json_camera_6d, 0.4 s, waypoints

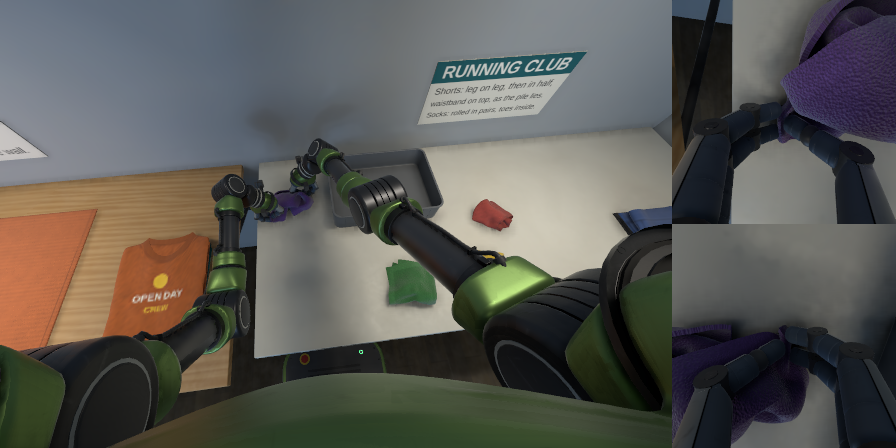R -122 -123 1004, -7 33 94, 94 -30 18, 1, tips 0 -7 140, 12 10 144, -12 11 144. L -238 -28 952, -3 34 94, 99 -13 8, 1, tips 0 8 141, 12 -11 144, -12 -10 144. Base. Camera 1636, 0 -48 -88
{"right": {"position": [-0.122, -0.123, 1.004], "rotation": [-0.341, -0.896, 0.284, 0.937, -0.301, 0.176], "gripper": 0.001, "thumb": [0.000, -0.007, 0.140], "index": [0.012, 0.010, 0.144], "middle": [-0.012, 0.011, 0.144]}, "left": {"position": [-0.238, -0.028, 0.952], "rotation": [-0.153, -0.930, 0.334, 0.988, -0.135, 0.077], "gripper": 0.001, "thumb": [0.000, 0.008, 0.141], "index": [0.012, -0.011, 0.144], "middle": [-0.012, -0.010, 0.144]}, "base": [0.000, 0.000, 0.000]}

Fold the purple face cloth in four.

{"right": {"position": [-0.126, -0.120, 1.005], "rotation": [-0.340, -0.896, 0.285, 0.937, -0.300, 0.177], "gripper": 0.000, "thumb": [0.000, 0.013, 0.129], "index": [0.012, -0.010, 0.135], "middle": [-0.012, -0.009, 0.135]}, "left": {"position": [-0.234, -0.028, 0.954], "rotation": [-0.153, -0.930, 0.335, 0.988, -0.135, 0.076], "gripper": 0.000, "thumb": [0.000, -0.010, 0.132], "index": [0.012, 0.006, 0.138], "middle": [-0.012, 0.005, 0.137]}, "base": [0.000, 0.000, 0.000]}
